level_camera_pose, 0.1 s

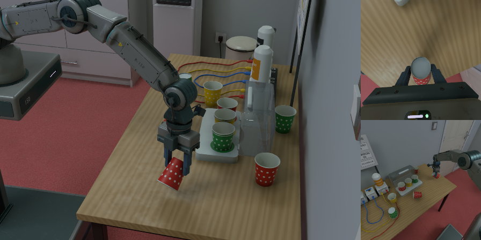R 5 766 976, -2 100 -6, 80 -2 -60, 52. Base. Camera 856, 1 53 85, 100 -2 0
R501691494498600494580498440052 B500500500

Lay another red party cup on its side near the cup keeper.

R500693498490598482585499447049
